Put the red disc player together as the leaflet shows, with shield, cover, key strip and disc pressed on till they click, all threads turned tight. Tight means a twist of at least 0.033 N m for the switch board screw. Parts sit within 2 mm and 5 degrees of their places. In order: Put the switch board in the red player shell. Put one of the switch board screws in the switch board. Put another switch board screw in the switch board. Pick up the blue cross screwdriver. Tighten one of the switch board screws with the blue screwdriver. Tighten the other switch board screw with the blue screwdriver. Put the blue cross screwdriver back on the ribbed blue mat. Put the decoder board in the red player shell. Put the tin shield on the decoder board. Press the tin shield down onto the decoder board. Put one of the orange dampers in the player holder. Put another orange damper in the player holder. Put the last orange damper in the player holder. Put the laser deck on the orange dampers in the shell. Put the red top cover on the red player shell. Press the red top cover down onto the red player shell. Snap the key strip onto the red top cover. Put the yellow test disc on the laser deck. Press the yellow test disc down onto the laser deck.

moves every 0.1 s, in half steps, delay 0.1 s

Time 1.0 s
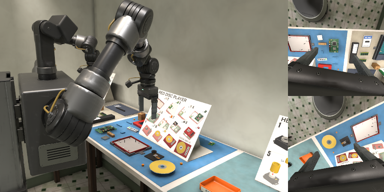C514 R502588521500600500454500589110e490489461 L423589624500600500454500589110e365503604

hold
R500496500 L500496500
R500484500e500484500 L500484500e500484500
R500468500e500468500 L500468500e500468500
R501452498e499454497 L499452497e500454500
R499446497e498450496 L499444497e500450496
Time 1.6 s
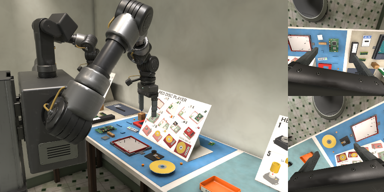C514 R502585521500600500454500589110e490486461 L423586624500600500454500589110e365500604

R499444497e498450496 L501444498e500450496
R500450500e498452499 L500450500e501452498
R500454500e500454500 L500454500e500454500
R500456500e502454501 L500456500e500454500
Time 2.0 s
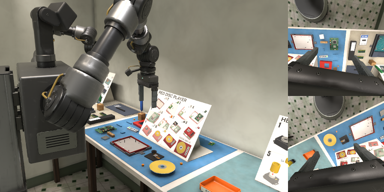C514 R502574521500600500454500589110e490474461 L423574623500600500454500589110e365488604

R500456500e502454501 L500456500e500454500
R500456500e502456501 L500456500e500456500
R500456500e500456500 L500456500e500456500
R500462500e502458501 L500460500e501460503
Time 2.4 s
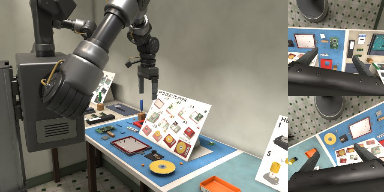C514 R502566521500600500454500589110e490467461 L423567624500600500454500589110e365481604

R500472500e504464505 L500472500e500466507
hold
hold
hold
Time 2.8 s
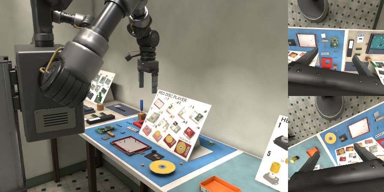C514 R502560521500600500454500589110e490461461 L423561624500600500454500589110e365475605

R501498498
hold
hold
hold
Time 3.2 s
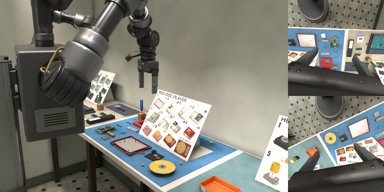C514 R502561521500600500454500589110e490461461 L423561624500600500454500589110e365475605

L497500501
L492504502499498497500
L485508503498498496500
L480512502496498495500
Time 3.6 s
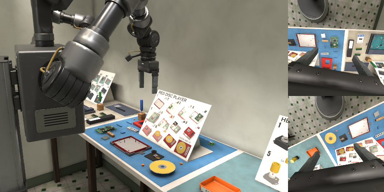C514 R502561521500600500454500589110e490461461 L422562624501600499454501589110e364475605

L475514504496498495500
L475520504495498493500e460526502
L471526502493498492500e454532504
L471534497492498491500e450542506
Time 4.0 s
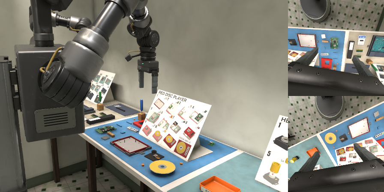C514 R502561521500600500454500589110e490461461 L417565625505600496453506588110e358480606

L473540494490498490500
L478546490489500487500
L485552487487502486500
L491558479487506486500e460574514
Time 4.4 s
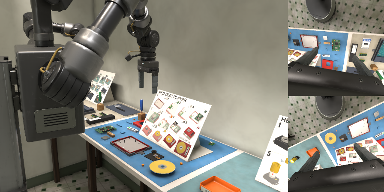C514 R502560521500600500454500589110e490461461 L412575623515598488454518587110e345493608

L503562471486510488500e467584520
L514564464486512485500e476590521
L525566457484516484500e487590523
L537566452486520485500e501590526
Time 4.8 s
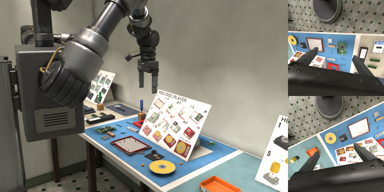C514 R502560521500600500454500589110e490461461 L413586618522595478461529588110e341505611

L548562445487524483500e515590527
L558556439488528484500e529590530
L565548436491532483500e540582530
L569542432493536484500
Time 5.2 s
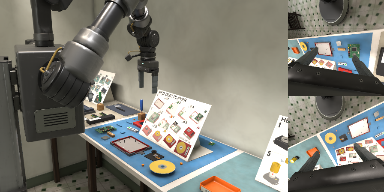C514 R502560521500600500454500589110e490460461 L424598605527589464484541590110e345527618

L572536431496540486500
L572526431498542487500e576554532
L571520433503544488500e586534531
L565510438507544488500e590512529
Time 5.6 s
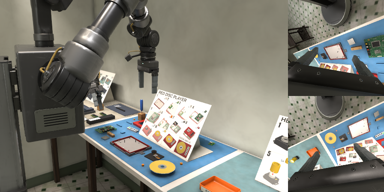C514 R502560521500600500454500589110e490461461 L438605592524586455513543589110e360538623

L558506443510546490500e594500524
L551500451512546491500e593492519
L546498460516544493500e596478518
L539496469519542495500e591466511
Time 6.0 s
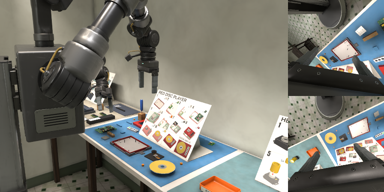C514 R502560521500600500454500589110e490461461 L449605582515589456543534584110e379536627

L533492480523540497500e588456504
L527488490524538498500e582450499
L522486499524536498500e573442494
L518482506526534499500e565436491
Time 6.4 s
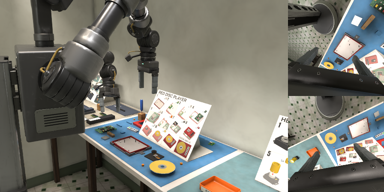C514 R502560521500600500454500589110e490461461 L454603579507594468564520574110e395527627

L512482511525530501500e554436490
L508482518525526501500e546434485
L506482522524522502500e539438485
L505480524522520501500e533442482
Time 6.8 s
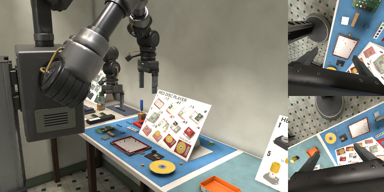C514 R502561521500600500454500589110e490461461 L456600582503598481576510564110e402517625

L502480524520516502500e530450480
L502482524518514501500e522454482
L500484521517510503500e517460487
L500486516513508501500e515468486
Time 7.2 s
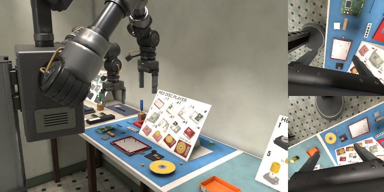C514 R502560521500600500454500589110e490461461 L457596587501600495583502556110e409505621

L500488512509506501500e511478488
L500492507506504501500e506486494
Le504494498
L499500502
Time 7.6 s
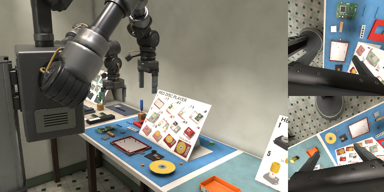C514 R502561521500600500454500589110e490461461 L457595589500600500585500553110e410502620

hold
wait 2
B501500502
B505500510
B512500522
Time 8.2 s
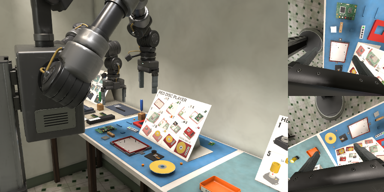C514 R502560521500600500454500589110e491461462 L456595589500600500584500554110e409502620

B519501536
R502502508 B526501548
L499504506 B531502558
L498502503 B536502566
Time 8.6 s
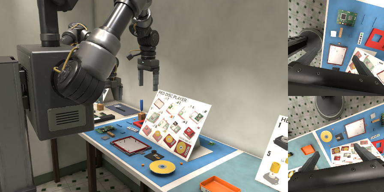C514 R503560537500600500444500583110e499461479 L450595599500600500578500563110e398502625

B540503573
B542503577
R499500502 B542503579
B541503576
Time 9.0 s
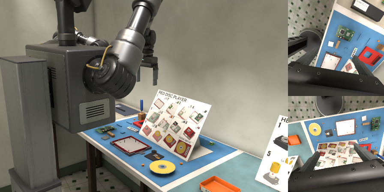C514 R499560566500600500428500569110e508461510 L434595615500600500563500578110e377502629

B540503574
B537503568
B533502560
B527502548
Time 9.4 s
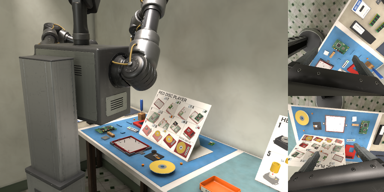C514 R491561591500600500416500554110e510461533 L418595627500600500547500588110e362502630

R501498494 B521501538
B514501526
L502498497 B506501512
R503498495
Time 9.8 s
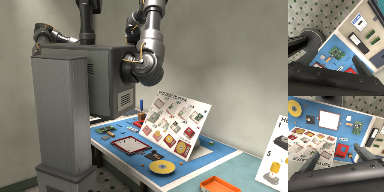C514 R483561606500600500410500544110e510461550 L407595633500600500536500593110e351502629

hold
hold
L502500501
hold
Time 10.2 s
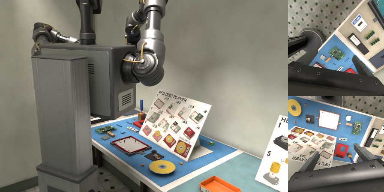C514 R484560605500600500410500544110e510461550 L407595632500600500536500593110e351502629

hold
hold
hold
R515502490500520500460 B500500500
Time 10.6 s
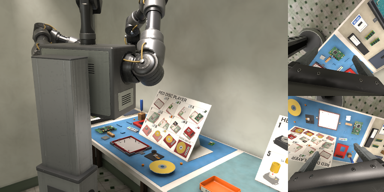C514 R483560605500600500410500544110e510461550 L407595632500600500536500593110e351502629

R530506480500542500460
R552510465500570500460
R568512454500590500460e590506485
R579512446500606500460e604512479
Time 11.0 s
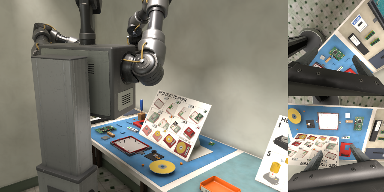C514 R490562601500600500429500571073e521461548 L407595632500600500536500593110e351502629

R583514444500610500460e601512473
R583514444500610500500e587510465
R580516445500612500500e583510460
R580516445498612499500e594524462
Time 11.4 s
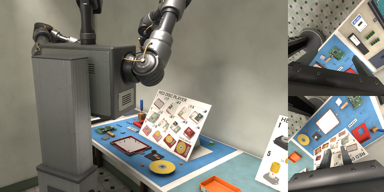C514 R506565590500600500495500600026e540463541 L407595632500600500536500593110e351502629

R582516446498612499500e595530460
R582516446500612500500e586526455
R583518444500612500500e586534450
R580518442498612499500e586538448
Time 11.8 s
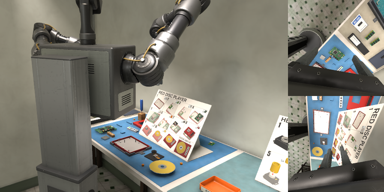C514 R522568579500600500566500575026e558469532 L407595632500600500536500593110e351502629

R580520442498612499500e586550443
R583520440498612499500e581550436
R584524438500612500500
R587526437500612500500e574556423
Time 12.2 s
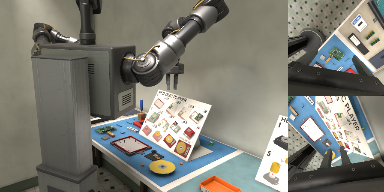C514 R536571569500600500598500518026e570476523 L407595632500600500536500593110e351502629

R586528434499612497500e569560420
R586528434498612499500e558556416
R585528433498612499500e545548410
R584528435498612499500
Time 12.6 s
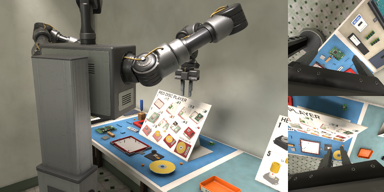C514 R552577556500600500584500445026e584488506 L407595632500600500536500593110e351502629

R585530433498612499500
R585532436499612497500
R584534438499612497500e521558415
R581540447498610499500e516554428
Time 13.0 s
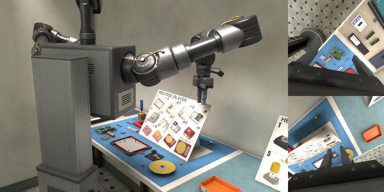C514 R571583541499600500513500401026e592502484 L407595632500600500536500593110e351502629

R578544457500610500500e511554441
R575554470498612499500e511550458
R572564479499612497500e509548473
R569572492499612497500e507540495
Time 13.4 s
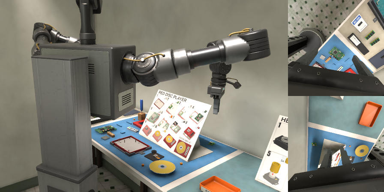C514 R586593533499600500442499419026e594512474 L407595632500600500536500593110e351502629

R566580501499612497500e510544503
R563586511501612498500e510548519
R559590518501612498500e510546527
R553588524501608498500e508542542
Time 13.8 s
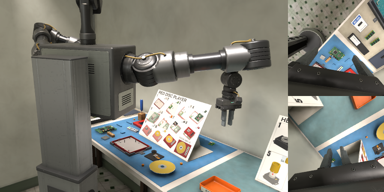C514 R598609533499600500402499481026e595521477 L407595632500600500536500593110e351502629

R547586534501600498500e509544549
R539578545504576498500e507542552
R531572555504554498500e505538559
R524568562506540497500e501530565
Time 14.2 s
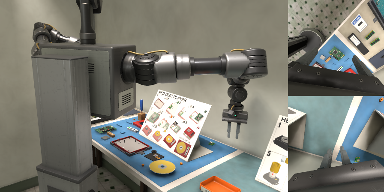C514 R607625539500600500409500541026e597529487 L407595632500600500536500593110e351502629

R518562566506534497500e497530570
R513550558504526498500
R509538544504520498500
R505522528
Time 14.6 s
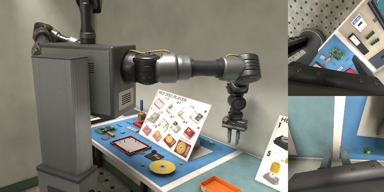C514 R611637549501600502420500560026e596534499 L407595632500600500536500593110e351502629

R501508510503504499500
R500500504
R499498502
hold
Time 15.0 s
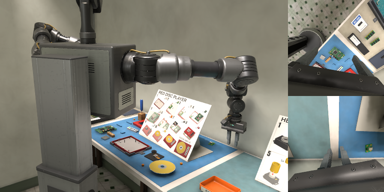C514 R611639551502600503423500563026e596535500 L407595632500600500536500593110e351502629

hold
hold
R499498502
hold
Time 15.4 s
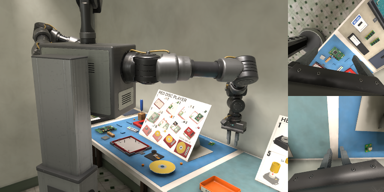C514 R611638552502600503422500563026e596535500 L407595632500600500536500593110e351502629

hold
hold
R490504517
R482510536
R473514551497498501500
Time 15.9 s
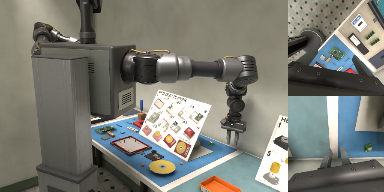C514 R610639554502600503422499563026e596536503 L407595632500600500536500593110e351502629

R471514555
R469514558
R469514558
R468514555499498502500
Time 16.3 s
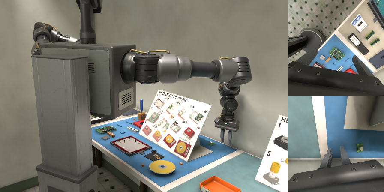C514 R605642565502600502422500562026e593538515 L407595632500600500536500593110e351502629

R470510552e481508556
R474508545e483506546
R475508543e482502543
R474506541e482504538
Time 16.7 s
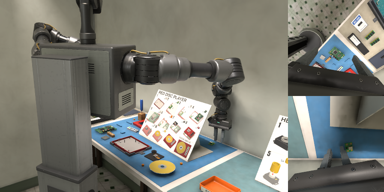C514 R600644574501600501421500562026e590540523 L407595632500600500536500593110e351502629

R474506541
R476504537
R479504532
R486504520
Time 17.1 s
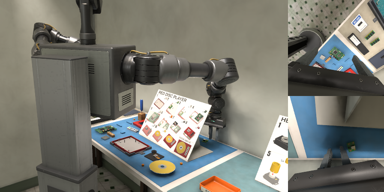C514 R595645583501600501421500562026e586541532 L407595632500600500536500593110e351502629

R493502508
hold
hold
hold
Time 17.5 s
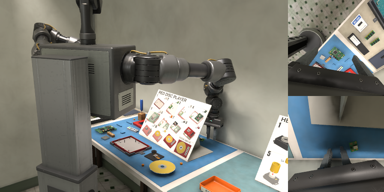C514 R593645584501600501421500562026e586542533 L407595632500600500536500593110e351502629

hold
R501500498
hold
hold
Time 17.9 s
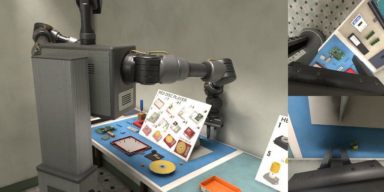C514 R593645584501600501421500562026e586542532 L407595632500600500536500593110e351502629

hold
hold
R489500512500498500500
R479500525500496500500
R470500536498492499500
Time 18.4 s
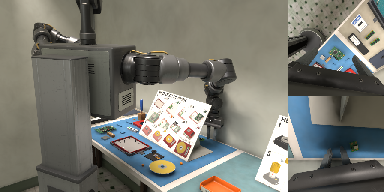C514 R593645585501600501421500561026e586542533 L407595632500600500536500593110e351502629

R468500539497492501500
R466498538499492502500
R469498538499492502500
R471500534500492500500
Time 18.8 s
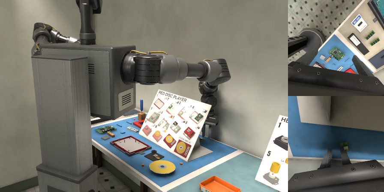C514 R586645593500600501418500557026e580543542 L407595632500600500536500593110e351502629

R477500528498494499500
R486500517500496500500
hold
hold
